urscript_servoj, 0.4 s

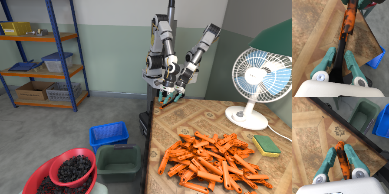R joints 2 7 -4 135 -36 33 -89, 374 -276 754, 14 -35 -93, -92 -38 0, 19. L joints -3 34 46 129 13 -13 134, 331 -170 718, 27 -62 -73, -92 -39 -1, 21. Torso joints 441. Camera 1040 -693 1215, -79 36 -49, 41 91 2
servoj([0.0365, 0.1139, -0.0730, 2.3476, -0.6232, 0.5805, -1.5619]) # right
rq_move(189) # right
servoj([-0.0511, 0.5872, 0.8034, 2.2456, 0.2348, -0.2215, 2.3374]) # left
rq_move(179) # left
set_torso([0.441])

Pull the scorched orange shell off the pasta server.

servoj([0.0468, 0.1138, -0.0769, 2.3362, -0.6115, 0.5846, -1.5884]) # right
rq_move(255) # right
servoj([-0.0739, 0.6000, 0.7793, 2.2381, 0.2439, -0.2157, 2.3307]) # left
rq_move(255) # left
set_torso([0.440])
